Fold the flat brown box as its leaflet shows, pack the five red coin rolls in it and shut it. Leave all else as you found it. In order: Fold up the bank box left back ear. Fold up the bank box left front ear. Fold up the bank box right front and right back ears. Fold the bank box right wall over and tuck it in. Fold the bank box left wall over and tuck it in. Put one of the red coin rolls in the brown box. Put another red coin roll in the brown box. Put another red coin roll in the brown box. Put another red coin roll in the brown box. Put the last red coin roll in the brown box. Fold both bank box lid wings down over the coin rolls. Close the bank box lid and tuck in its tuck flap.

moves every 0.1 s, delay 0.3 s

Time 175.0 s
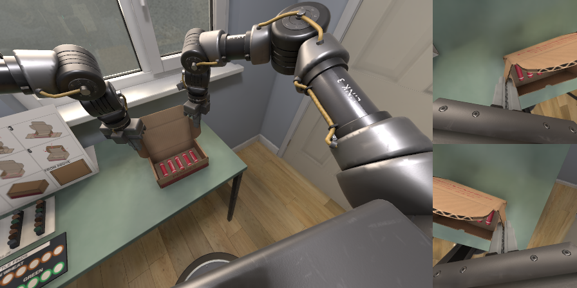C548 R479608373491599505556501583002e541526346 L431608343500599511599499512002e392522293

R495503492497524497500 L508503501497475499500e516496506
R500506492502514501500 L507506497502485502500
R505509489507506505500 L506509492508493505500
R508513487512501508500 L507513488513499508500
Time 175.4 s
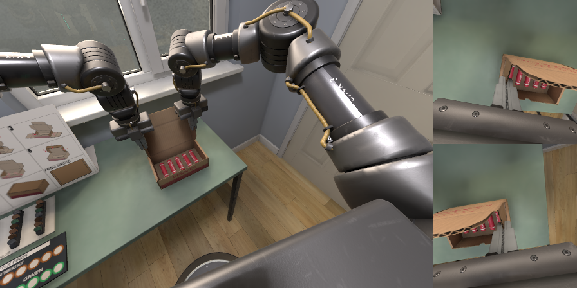C548 R476608370496600506586500551002e534523344 L435608345496600506584500554002e400519296

R509516486515500510500 L507515486516500510500
R509518486516500511500e528515509 L507518487517500511500
R508520487517499511500 L507519488517500511500e529503512
R507521489516499510500 L506520489517500510500e544500514
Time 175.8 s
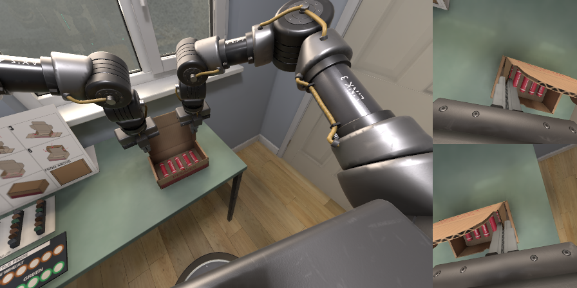C548 R478611366483594529589502546002e545524347 L438611341482594528581498558002e402517297

R506522491515500510500 L505521490516500510500e556501515
R505519493512500508500 L504518493513500508500e557503512
R503516495508500505500 L502515495508500506500e548504507
R501512498502499502500 L500510498503500503500e526502503
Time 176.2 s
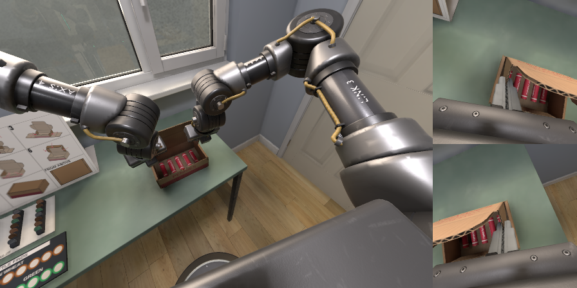C548 R481616361470581550588504547002e550530350 L441616337469581550582496557002e420517302

Le507501501
hold
hold
hold
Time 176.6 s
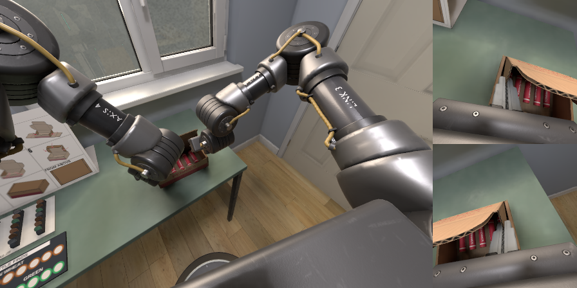C548 R482618360465573558588504548002e548533350 L441619335464573558582496557002e434518304

R499501502500500500500
hold
L499505501
hold
hold
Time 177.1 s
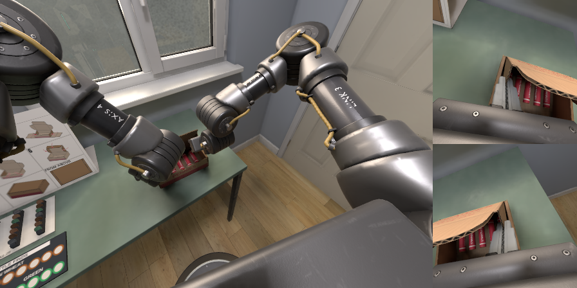C548 R482618360465573558588504548002e547533350 L442619335464573558582496557002e435517304

R499501501500500500510
hold
hold
hold
R500502500499500500510
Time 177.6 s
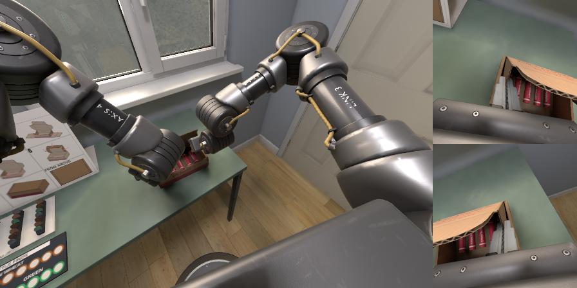C548 R482618360465573559588504547006e547533350 L442619335464573558582496557002e434517304

R501505498497500499500
R503507494496499499500
R508509484495499498500
R515509476494500498500
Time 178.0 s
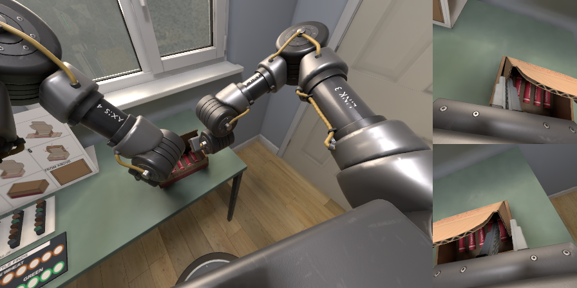C548 R482619360465574558588504547022e548533350 L442619335464573558582496557002e435518304

R522505478488500501500
R528501488480501505500e569503503
R531495504470502510500e603504496
R529488516464502515503e611514486
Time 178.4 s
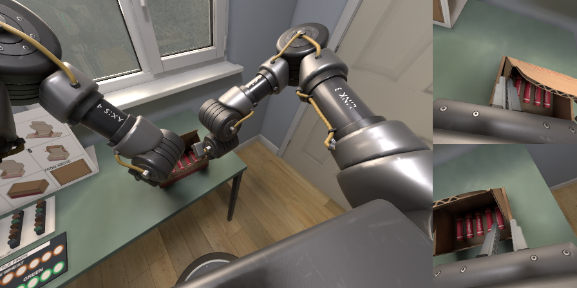C548 R488622352466580550588508547022e552534351 L442619335464573558582496557002e435518304

R517481518459501519500e591522482
R505479513456501521500e559526485
R495478509455502522500e529527491
R491479506455503521509e512528497 L499505500
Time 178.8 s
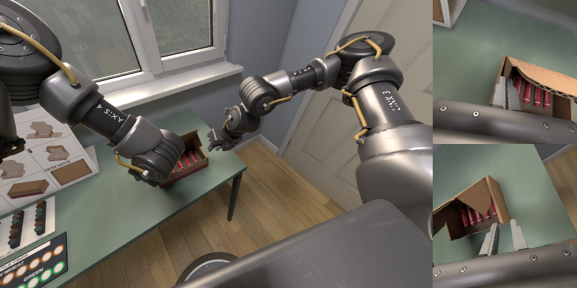C548 R498618355452587511584542533025e590539347 L441619335464573557582496557002e434518304

R490480505454503521500
R489480505453502521500
R489481504454502521500
R488481504455502521500
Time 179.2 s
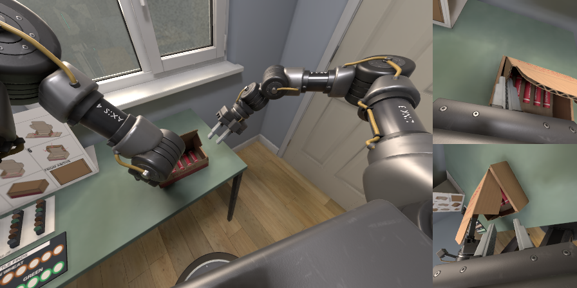C548 R495609357429562465567573492034e597550345 L442619335464573558582496557002e435518304

R486484500460502518500
R483488496469502514491
R477493490481501509500
R472497485
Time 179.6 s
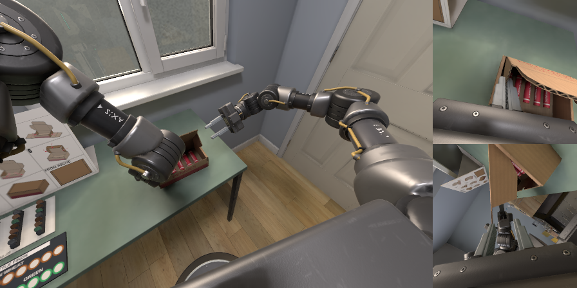C548 R491602358418512444547570446034e594572345 L442619335464573558582496557002e435518304

R475499486
R484500492499501500475
R493501497
hold
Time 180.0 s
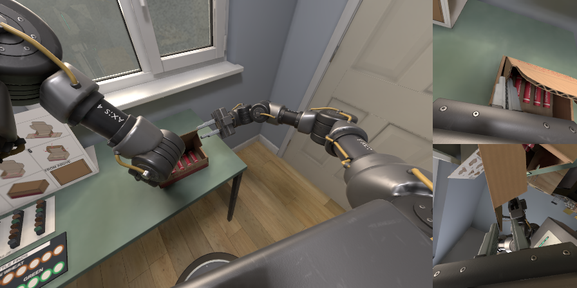C548 R482600354417496444541563434025e589583343 L442619335464573558582496557002e435518304

hold
L499503501497500499500
hold
hold
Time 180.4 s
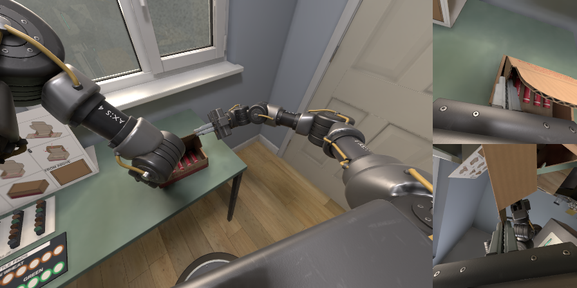C548 R480599353416495446539564434002e589584343 L442619335464573558582495557002e435518304

hold
L499500501500500500500
hold
L499500501
hold
L499500500500500500500
hold
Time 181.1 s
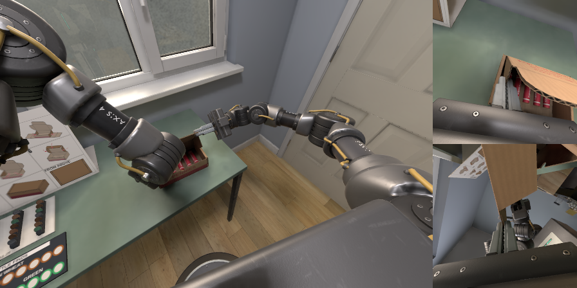C548 R480599353416495446539564434002e589584342 L442619335465573559582494557002e435518304

hold
hold
L500500500500500500510
hold
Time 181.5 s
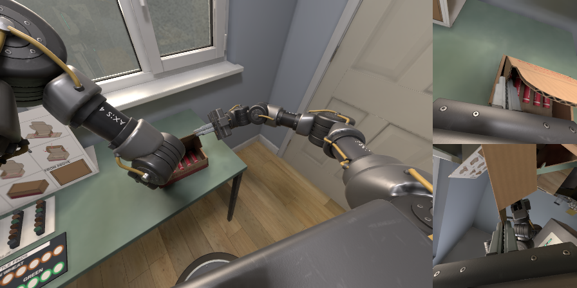C548 R480599353416495446539564433002e589584342 L442620335465573559582494556002e435518304

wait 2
L500500500499500500510
L500502499498500499500
R498503499500499499500 L502504497496500498500
L508507487495499498500
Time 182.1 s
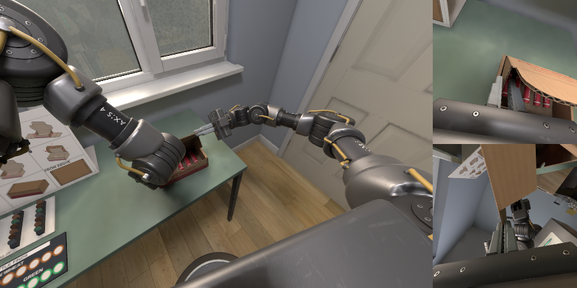C548 R480599353416495446539563433002e589584342 L442619335464573559582494556019e435518304

L513508476495499497500
R499503498503499500500 L509505467496498494500
R500504498506499503500 L496500465498495489500
R500506497515500508500 L477492468499488483500
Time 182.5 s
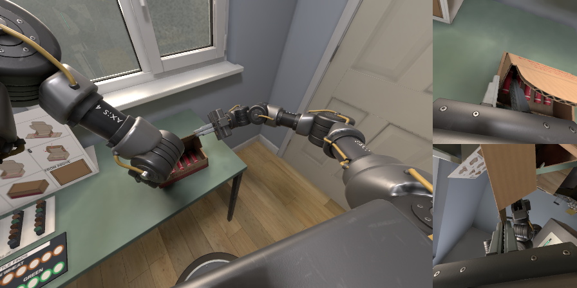C548 R480599353417495445540563434002e589584342 L445622330466577554582495557022e436519304

R501508496523500513500 L464484473498482477510
R501510495529500517500 L465475486495474472500e396471460
R501511496531500518500 L475468499490469470522
R501512496533500519500 L489463511485465469500
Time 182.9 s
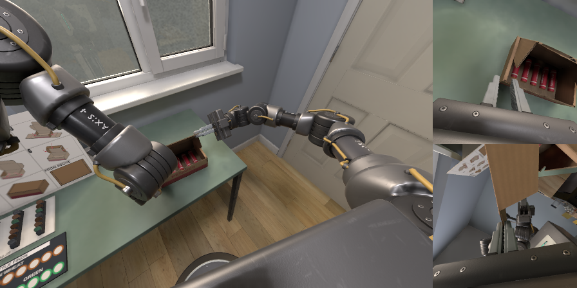C548 R480600352417496445534575443002e589583343 L440620318474583549573483566022e419514300

R502513496533500519500 L500463519482464470517
R503514497533500519500 L511467527479464472500
R502514498532500519500 L519473533477466475518
R502514498532500520500 L528484540476469481500
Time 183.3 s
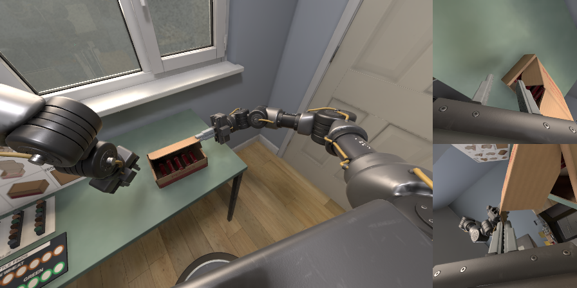C548 R482605350418498443512597479002e590581344 L433607318494596529528474592051e387506281

R501514499532500519500 L536496543477474487517e539518537
R501514500532500519500 L543506546479477491500e556523545
R501514500531500519500 L544512546480479494500e566528545
R501513501529500518500 L536519534484484498500
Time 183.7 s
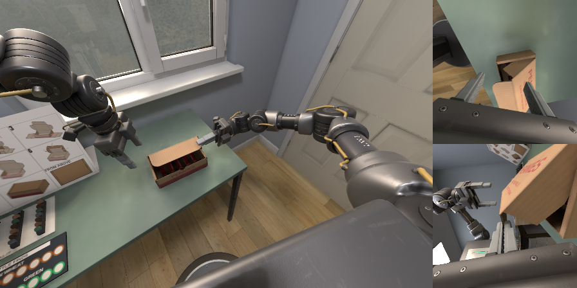C548 R482610349418502443483594528002e590579344 L443598334519598498475507597090e392511288

R500512501528500517500 L526526521489489502491
R500509500521500513500 L516533506493494506500
R500504500511500508500 L509537497496498509500
R500501499504500504500 L504533493498500509500
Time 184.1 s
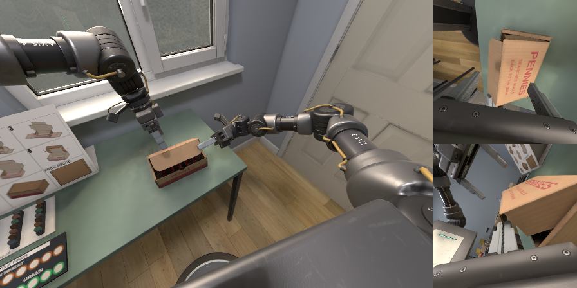C548 R482615349417504444464572559002e588578345 L456603347526595481456529585092e416522302

L502525495499500507500
L501513497500500504500
L501505498
hold
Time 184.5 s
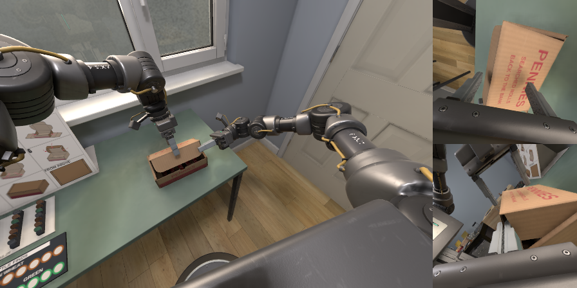C548 R482617349417505445458559569002e588578345 L460617347517596476450529582083e425530306

hold
hold
hold
hold
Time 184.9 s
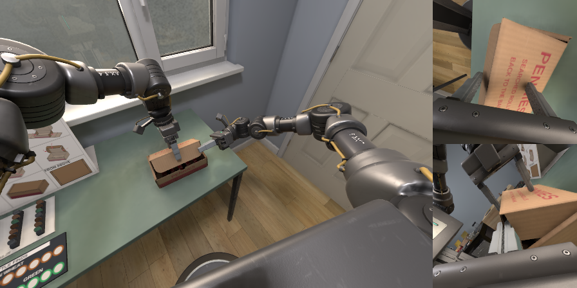C548 R482617349416505445458560569002e588578345 L460619347514596476449528582083e425530307

R500498499
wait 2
R500498499501499502510
R501497499
R502497498
R504499501
R511500506500500500500
R517502510500501499500
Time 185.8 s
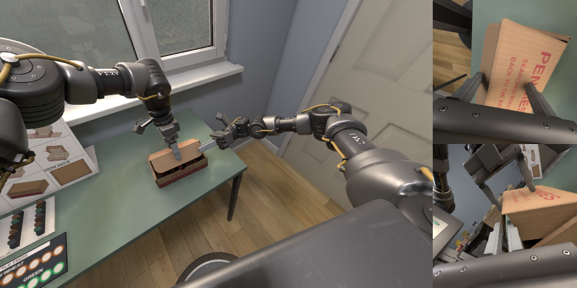C548 R483616349417504445457558569012e588578345 L460619347514596476450528582083e425530307

R516508509502501495500
R510515506505501492500
R501519501506501490500
R497522498506501490500 L499502501500500500494
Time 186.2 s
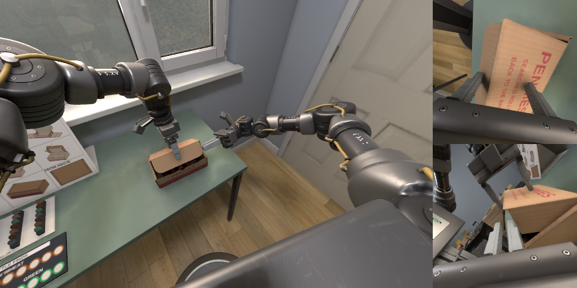C548 R488618351416507445459559570012e591576344 L460619347515596476450528582083e425530307

R496520498504501493500 L498503501501500501500
R498516499 L497504502502500501487
R500511499 L497504503503501502500
R500507499 L497505503504501502494
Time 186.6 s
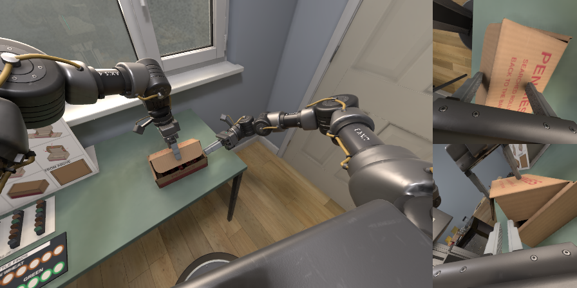C548 R488625352417521448467558575012e589572346 L460619347514596477450527582078e426530307

L496505504504501502500
L496505503503501502500
L496506503504501503500
L497508501507501505500
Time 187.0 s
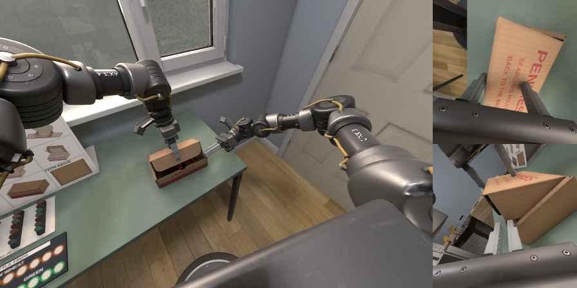C548 R487627352417520448467557575011e588574346 L459620348512598481450522584066e424530307

L498511498511500507500
L499514497515500509510e492494497
L500515496516500510500
L500515496516500510500
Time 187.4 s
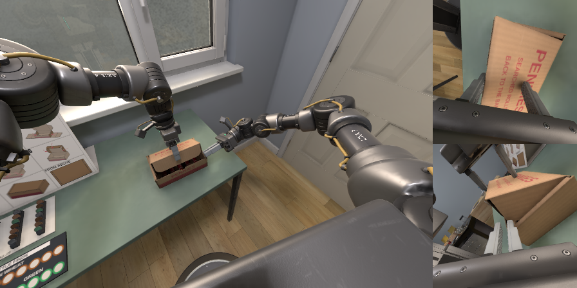C548 R487627352417520448467557575011e588574346 L459622347506599490449512585066e422529306

L500513497513500508500
L500510498510500506500
hold
L499503500502500501500
